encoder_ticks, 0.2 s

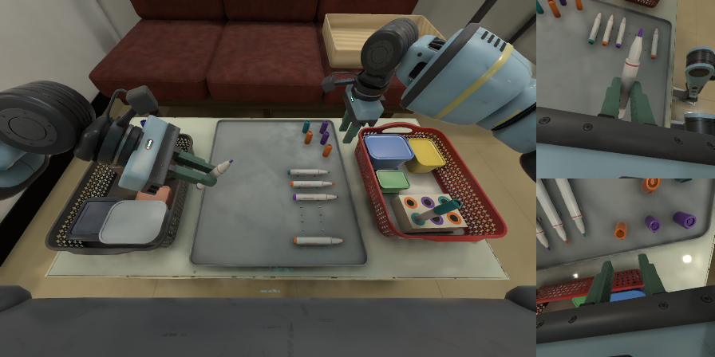R joints 127 35 -77 83 80 -96 -44, 667 -216 100, -2 -1 -100, 100 1 -2, 36. L joints 114 61 -67 129 103 -56 -28, 484 111 177, 2 -73 -68, -100 -2 -1, 15. Torso joints 27. Base. Head 0 60. Camera 310 0 467, 50 0 -87, 0 -100 0
3488,2441,1167,2989,2963,956,1548,36,3349,2738,1289,3521,3219,1412,1732,15,27,0,0,2048,2048,2731

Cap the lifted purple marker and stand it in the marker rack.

3484,2361,1161,2860,2937,982,1500,36,3340,2750,1297,3518,3237,1419,1711,0,27,0,0,2048,2048,2731
